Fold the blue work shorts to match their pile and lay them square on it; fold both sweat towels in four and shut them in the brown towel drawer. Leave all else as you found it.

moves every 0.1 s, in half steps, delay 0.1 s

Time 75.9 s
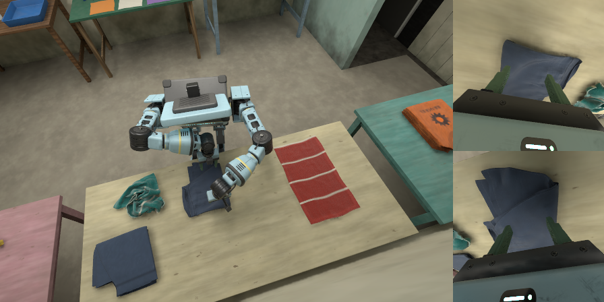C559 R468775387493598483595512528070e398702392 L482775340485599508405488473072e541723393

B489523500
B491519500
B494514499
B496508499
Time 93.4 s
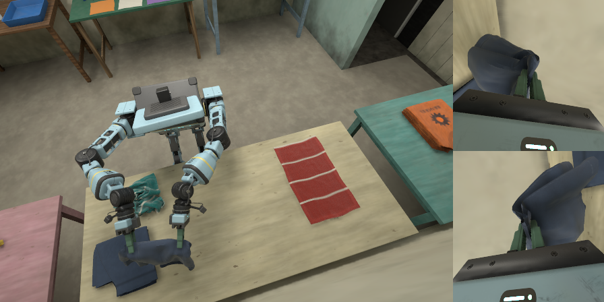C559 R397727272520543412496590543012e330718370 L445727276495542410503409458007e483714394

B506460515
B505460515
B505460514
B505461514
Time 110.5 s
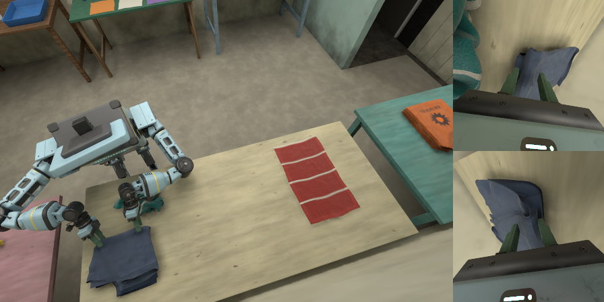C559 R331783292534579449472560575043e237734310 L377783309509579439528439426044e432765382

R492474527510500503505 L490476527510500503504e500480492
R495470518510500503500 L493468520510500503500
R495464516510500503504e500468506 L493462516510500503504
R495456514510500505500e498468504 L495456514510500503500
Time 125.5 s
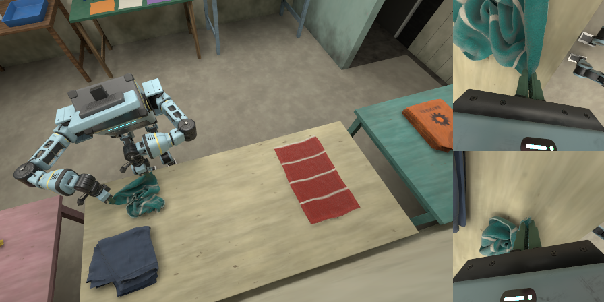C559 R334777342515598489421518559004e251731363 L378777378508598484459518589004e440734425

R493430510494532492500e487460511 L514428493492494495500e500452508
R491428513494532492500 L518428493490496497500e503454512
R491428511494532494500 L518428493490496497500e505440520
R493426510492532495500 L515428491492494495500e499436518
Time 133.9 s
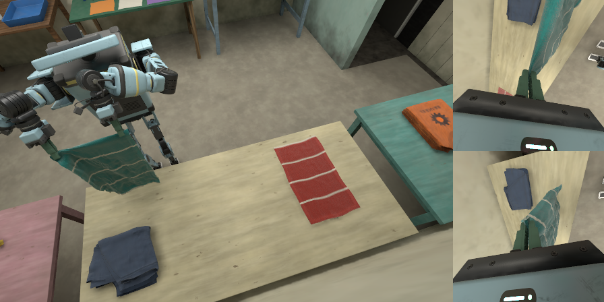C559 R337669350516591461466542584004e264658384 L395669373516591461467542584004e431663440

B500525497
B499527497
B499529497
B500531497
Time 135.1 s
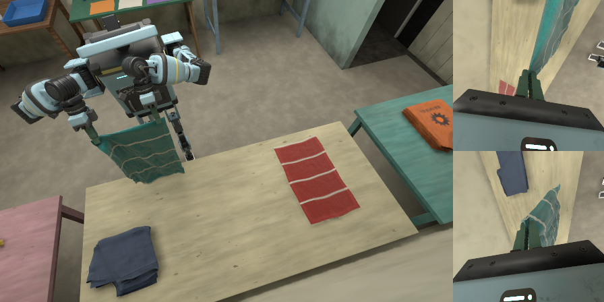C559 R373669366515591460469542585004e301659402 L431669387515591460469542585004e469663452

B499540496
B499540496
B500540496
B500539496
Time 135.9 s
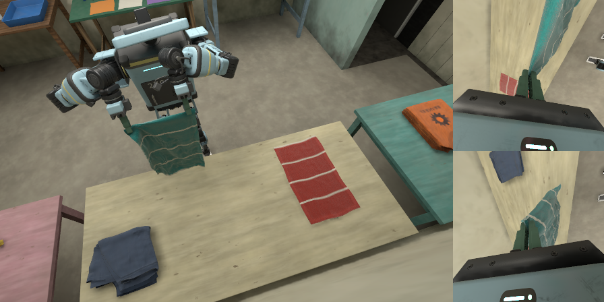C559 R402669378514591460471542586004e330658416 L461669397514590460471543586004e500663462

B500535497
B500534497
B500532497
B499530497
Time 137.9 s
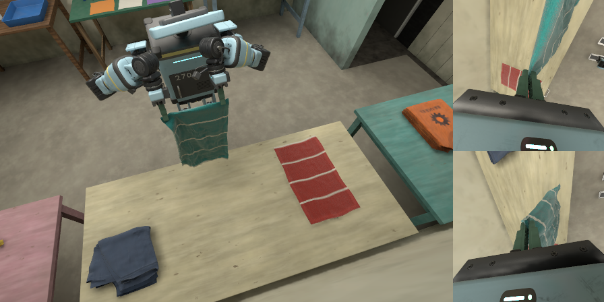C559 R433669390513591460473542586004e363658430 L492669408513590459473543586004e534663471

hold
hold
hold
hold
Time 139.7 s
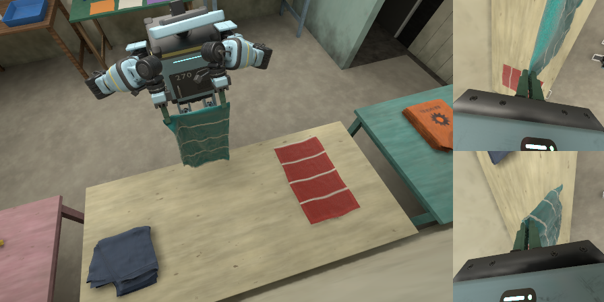C559 R434673389512589457475545586004e361658430 L494673406513589457475545586004e537662473

R509536477488504497500 L512536471488502497500
R510540469486502497500 L512540463486502497500
R512536461484500495500 L511536457484502495500
R511534453484500495500 L511534455484500495500
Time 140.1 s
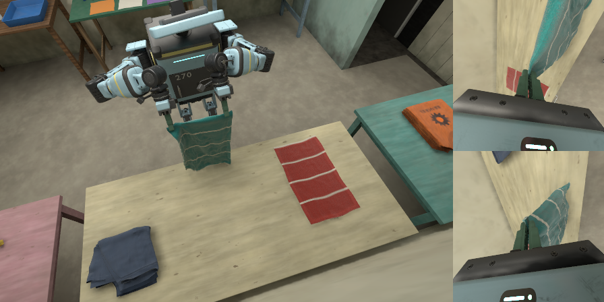C559 R437683384514585449478553582004e360664429 L496683399514585449478553582004e540669473

R511534451484500495500 L511534453484500495500
R513534449484500495500 L511534451484500497500
R511534449484502495500 L511534453484500497500
R511536453486500497500 L511536455486500497500
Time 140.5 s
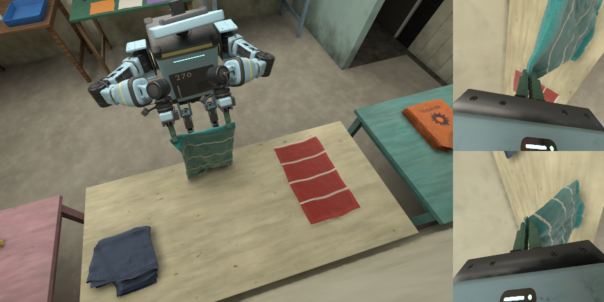C559 R440690373516578440480563575004e361669427 L499690389517578439479563575004e541675472

R511536457486500497500 L509536457488500497500
R511538459488500497500 L509538459488500497500
R509538459488500497500 L509538459488500497500
R510540461490500497500 L511538459490500497500
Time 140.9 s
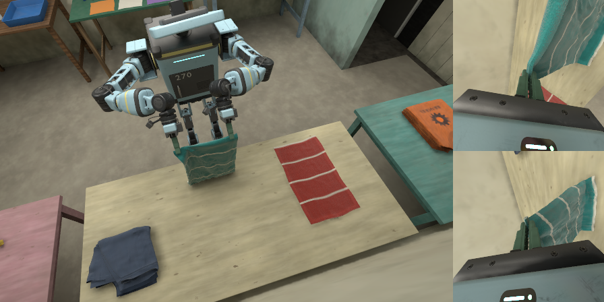C559 R442698363518572433482569570004e362675426 L501698379519572433481570569004e540681471

R512540461490500497500 L510540461490502497500
R512540461490500497500 L510540461490502497500
R510540461490500497500 L510540461490500497500
R510538461490500497500 L510538461490500499500e492518495
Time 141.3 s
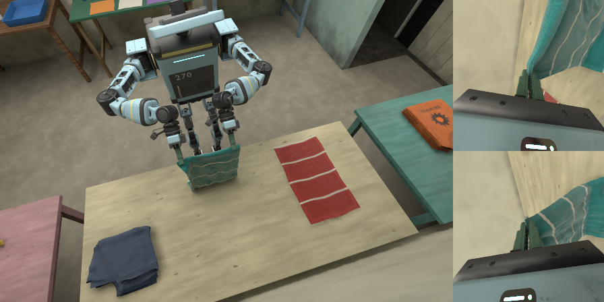C559 R444707355519567428483574565004e365680425 L504707371520567428483575564004e538686470

R510540461490500497500 L510540461490500499500
R510540463490500497500 L510540461490500497500
R510540463488500499500 L510540463488500497500
R510542463488500499500 L510542463488500497500
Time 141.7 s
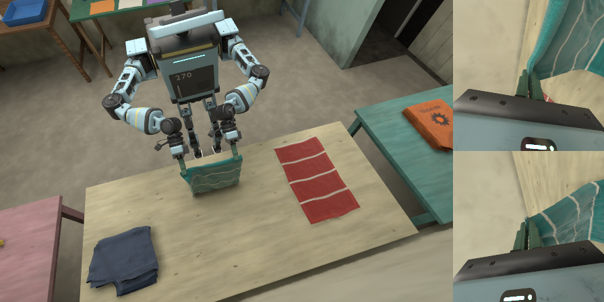C559 R447716346520561424485579559004e368686424 L506716362521561424484579559004e535691468

R510542463490500497500 L510542463490500499500
R510542463490500497500 L508540463490500499500
R510542465490500497500 L510540463490500497500
R508542467490500497500 L508542465490500497500
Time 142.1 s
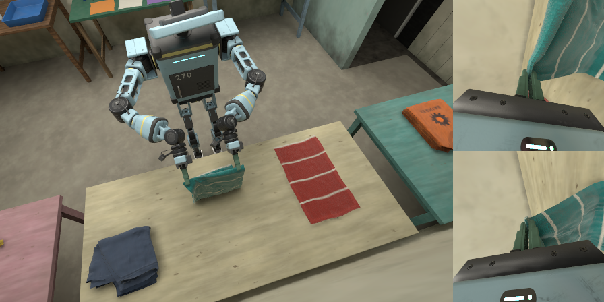C559 R449725338521555419486583553004e373693423 L508725354522555419485584553004e530697467

R508538469490498497500 L508540467492500497500
R506534472492500499500 L506534472492500499500
R506530476492500499500 L505528478492500499500
R505524482494500498500 L507522482494500498500
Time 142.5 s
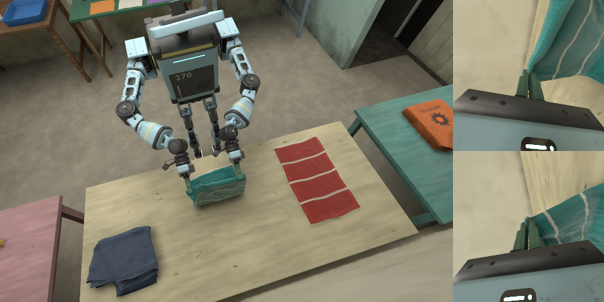C559 R450733332522550416487587548004e378698424 L510733347523550416487587548004e524701465

R503518488496500498500 L503518486496500498500
R501510490496500498500 L501512490496500498500
R502508494 L500508494
L502502498498500500500
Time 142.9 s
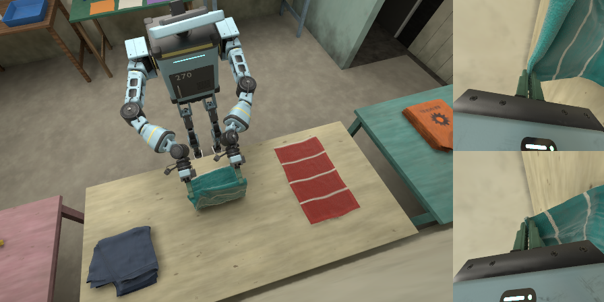C559 R451737329523547415488588546004e381700424 L510737345523547415488588546004e520703464

R502500500498500500500
hold
R500500500
hold
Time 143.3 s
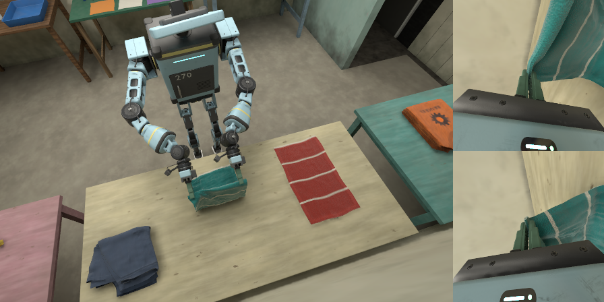C559 R451737329523547415488588545004e381701424 L511737345523547415488588545004e520703464

hold
hold
R498498500
hold
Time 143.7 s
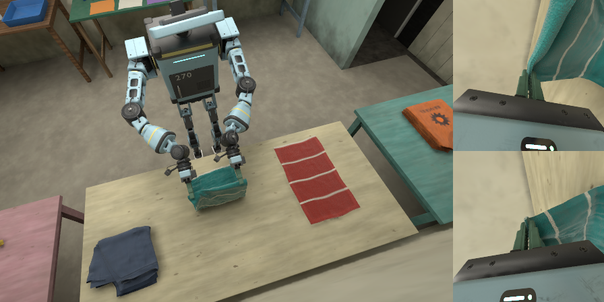C559 R451737329523547415488588545004e381701424 L511737345523547415488588545004e520703464

R500498498
hold
hold
hold
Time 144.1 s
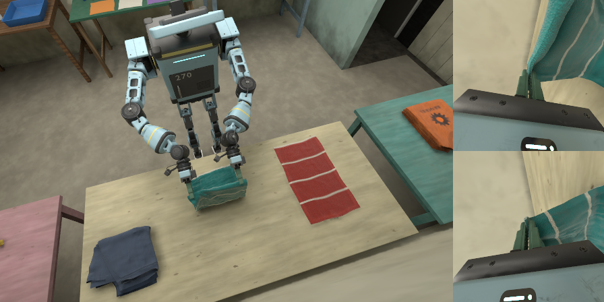C559 R451737328523547415488588545004e381700424 L511737345523547415488588545004e520703464

hold
hold
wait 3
R500502502 L500504502
R498506504 L500506504500500500500
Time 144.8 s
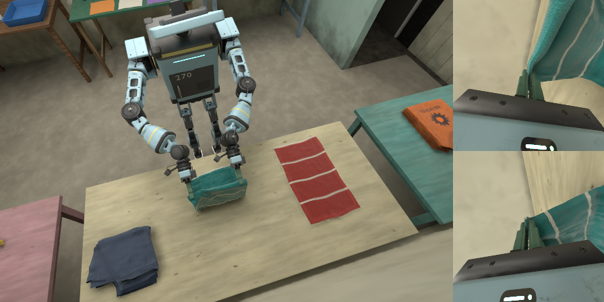C559 R451737328523547415488588545004e381701424 L511737345523547415488588545004e520703465

R498512506500498500500 L498512506
R497518508502498500500 L497518508502500500500
R497524510504498500500 L495526514504498502500
R495530514504498502500 L495530518504498502500
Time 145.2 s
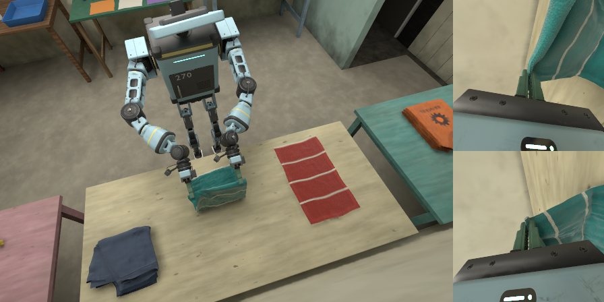C559 R451740330523548415487588546004e380702424 L510740346523548415488588546004e521704465

R495536518504498502500 L493536522504498502500
R493540520506498502500 L492540527506498502500
R492542525506496502500 L490544531506498502500e514514507
R492542527506496502500 L490544533506498502500e514514507
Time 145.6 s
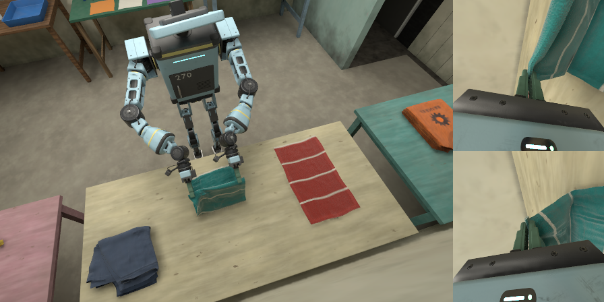C559 R449748334524552418485585550004e376705425 L508749352524552418485585550004e525709467

R490544529506498502500 L488542533506498504500e513518509
R490542529506498502500 L488542535508496503500e513520509
R490542531506496502500e480506501 L486542537508496501500
R488542531508496503500e480506503 L486542537506496502500
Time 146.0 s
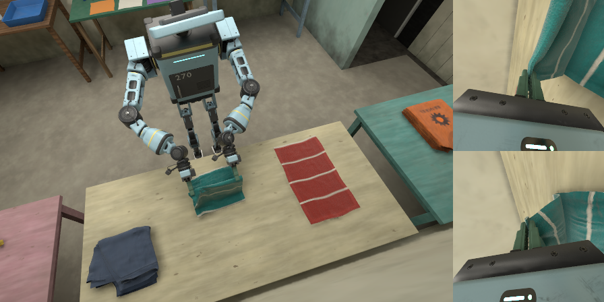C559 R447758340525556421483583554004e372708426 L506758359525557421483582554004e527713469

R488536529506496504500e482508505 L488538537506498502500
R488540533506496504500 L488540537508498503500
R488540533508498501500 L486542537508496503500
R490540531508498501500 L486540537508496503500
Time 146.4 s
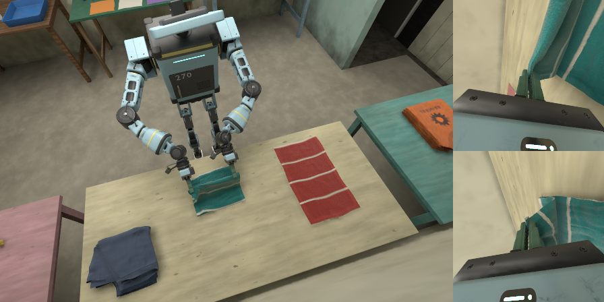C559 R445766347526561425480579557004e368711427 L503767367525561425480579558004e529717472

R490540531506498504500 L488538539506498502500
R488540533506498504500 L488540539506498502500
R488540535508496501500 L488540537508498503500
R488538533508496501500 L486538537508498503500
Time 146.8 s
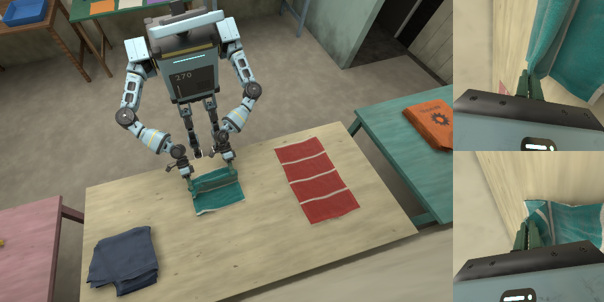C559 R442775354526565428478576561004e365714429 L500775375526565428478576561004e531722474

R488538533506498504500 L488538537506496502500
R490536533506498504500 L488538537506496502500
R492532529506498502500 L490530531506498502500
R491526523504498502500 L490526527506498502500
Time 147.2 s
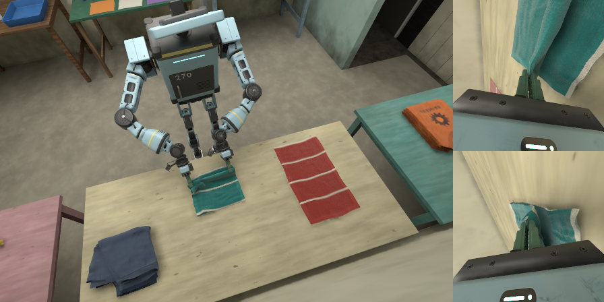C559 R440782360526568432475573564004e362716430 L497782382526568432476573564004e531725476

R493520518504498502500 L493522520504498502500
R495518516 L493518518
R497512510 L497512512502500502500
R498506506502500500500 L498506506e502496498
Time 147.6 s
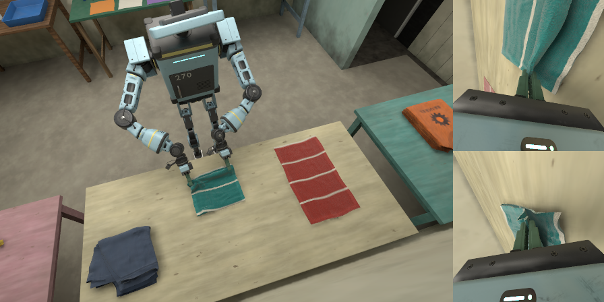C559 R438788365526570434474571565004e361719431 L495788388526570434474571565004e531728478

R500502502
hold
hold
hold
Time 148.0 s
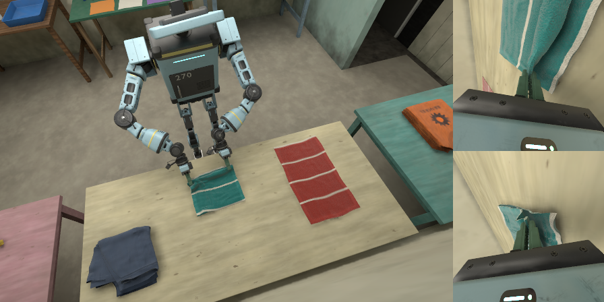C559 R438788366526571434474571566004e360719431 L495788388526571434474571566004e532727478

hold
hold
hold
R502500502
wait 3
R500500500500500500524 L500500500500500500524
hold
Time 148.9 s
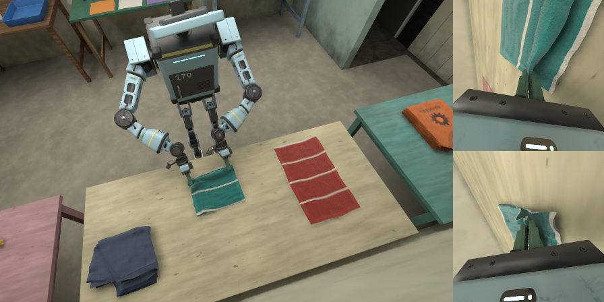C559 R439788366526570434474571566006e361719431 L495788388526570434474571566004e532727478

hold
hold
R498500502 L498500504
R496500506500500502500 L497500508
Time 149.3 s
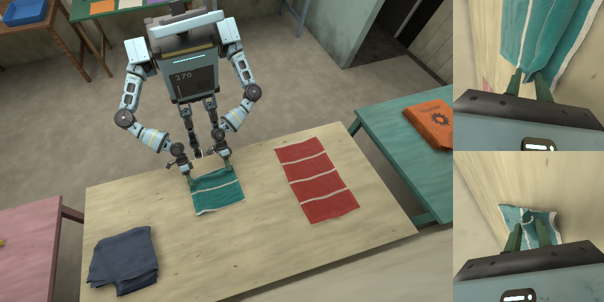C559 R439788366526570434474571566028e361719431 L495788388526570434474571566028e532727478

R491498517502500502504 L493500516502498502504
R486496527504500502500 L488498529506500502500
R482492539508500503503e476484500 L485492541508500501504
R483490547510502505500e476480500 L485490547510500503500
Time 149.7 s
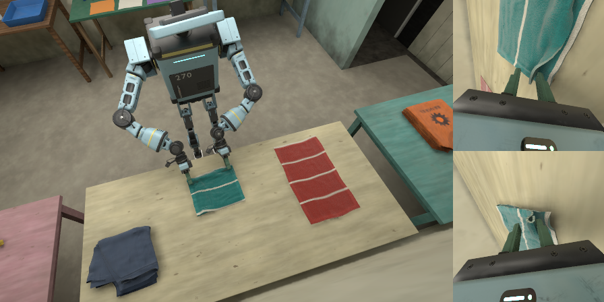C559 R436787370525572436473569567035e356717432 L493788393525573436474569568036e534728479

R485486545512502505500 L487486541512502505500
R488482539514502505500 L492482531514502505500
R492476531516502505504 L495476522516502505503
R494468528518504507500 L495468518518504505500
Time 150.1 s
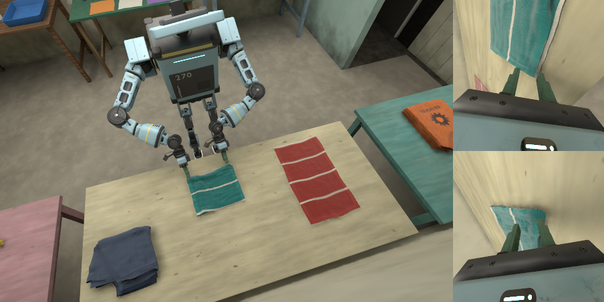C559 R433784380522579443472561574039e353713431 L491784401522579443472561574039e537726480

R494458524518504507500 L497458516518504507500
R495452520518504507500 L499452514518504507500
R495450516516504505500 L499450512516504505503
R499450514514504505500 L500450508514502505500e507464488
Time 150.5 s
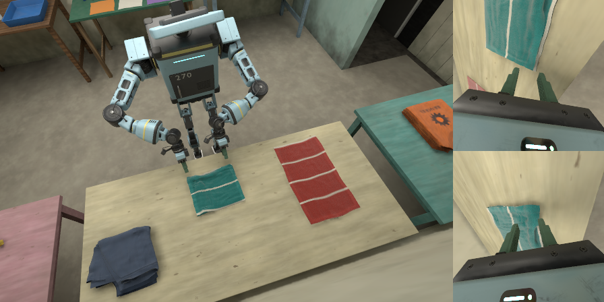C559 R432776384517586452471551581039e352707430 L490776404517586452472551581039e540722479

R499458508512502505503 L500458506512502503500e505470490
R502470504508500503500 L500470502508502501500e503480492
R500486502 L500486502e502492496
R500492500 L500494500502500500500
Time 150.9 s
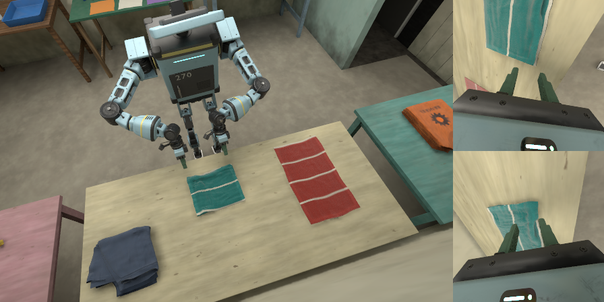C559 R432767387513591460471542586042e353702429 L490767406513591460472542586042e541716477

R500496498500502500500
hold
hold
hold
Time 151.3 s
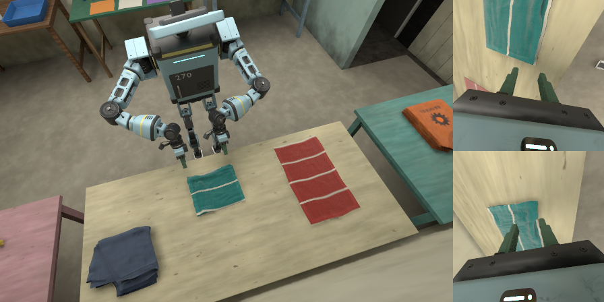C559 R432766386513591460472542586042e353702429 L490766406513591460472542586042e541715477

hold
R504500506500496500500 L502500500500496502500
R509502513500492502500 L506502502500492504500
R518502525502486506500 L510502505502486506500
R528504534502480508500 L513504509502480506500
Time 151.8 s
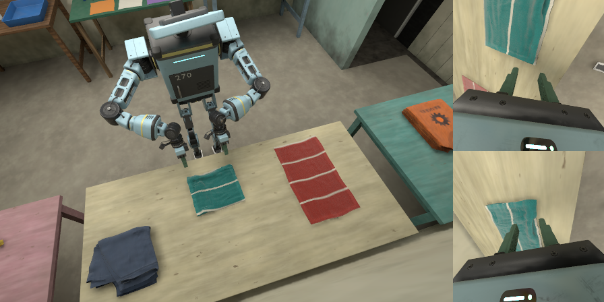C559 R434766389513591461466541585042e354702428 L491766406513591462466541585042e542716477

R537504546503472510500 L517506513504472508500
R542508556503468510500e529492490 L519508515505468510500
R544506559503466510500 L521506515505466512500
R544506559503466512503 L519506515505466512500
